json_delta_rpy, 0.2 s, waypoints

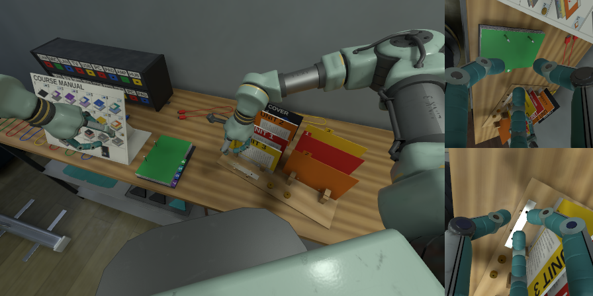R 472 -131 148, 7 21 -98, 62 -77 -12, 24, tips 0 -20 147, 17 10 147, -17 10 146. L 546 254 234, 30 -34 -89, 94 25 23, 40, tips 0 28 147, 24 -14 146, -24 -14 146. Base. Head -13 52. Camera 100 -16 653, 60 -14 -79, -23 -97 0

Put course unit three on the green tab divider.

{"right": {"position": {"x": 10.8, "y": -80.3, "z": 46.4}, "rotation": {"roll": -20.3, "pitch": -3.9, "yaw": 3.5}, "thumb": {"thumb_x": 0.0, "thumb_y": -0.1, "thumb_z": -0.9}, "index": {"index_x": -0.5, "index_y": 0.1, "index_z": 0.0}, "middle": {"middle_x": -0.6, "middle_y": -0.1, "middle_z": -0.3}}, "left": {"position": {"x": 0.1, "y": -0.2, "z": 0.3}, "rotation": {"roll": 0.0, "pitch": -0.5, "yaw": 0.0}, "grip": 0.29, "thumb": {"thumb_x": 0.0, "thumb_y": 0.1, "thumb_z": 0.4}, "index": {"index_x": 0.3, "index_y": 0.4, "index_z": 0.6}, "middle": {"middle_x": -0.3, "middle_y": 0.4, "middle_z": 0.6}}, "base": {"forward": 0.5, "left": 0.3, "turn_left": 0.0}}
